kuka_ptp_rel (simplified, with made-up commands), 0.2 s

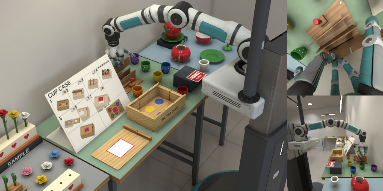R joints -17 71 46 -9 63 11, 760 185 94, 3 -14 -99, 98 17 0, 2, tips 0 -6 146, 106 -34 135, 6 8 147, -6 8 147, -106 -34 135. Torso joints 753. Base. Camera -849 1550 1435, 58 -56 -59, -70 -71 -1

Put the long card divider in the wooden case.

PTP_REL {A1 0.10, A2 -8.86, A3 11.10, A4 -0.20, A5 -2.13, A6 0.68}
GRIP(0.0)
SET_index({index_x -3.1, index_y 1.0, index_z 2.2})
SET_little({little_x 3.1, little_y 1.0, little_z 2.2})
